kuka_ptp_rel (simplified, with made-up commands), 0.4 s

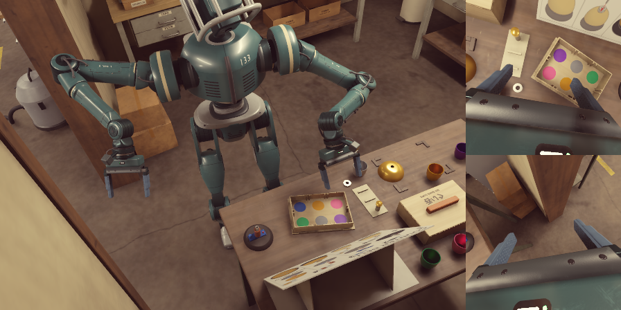R joints 24 111 -35 137 -118 52 68, 382 -406 206, 56 -15 -82, -26 -97 1, 110. L joints 28 56 -34 124 -141 88 55, 460 291 113, 48 8 -87, 17 -99 0, 110. Torso joints 424. Base. Camera 1180 -122 1145, -67 6 -74, 21 97 -11

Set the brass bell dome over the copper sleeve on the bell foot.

L: PTP_REL {A1 -11.42, A2 15.23, A3 9.33, A4 -0.98, A5 6.05, A6 -9.20, A7 5.94}
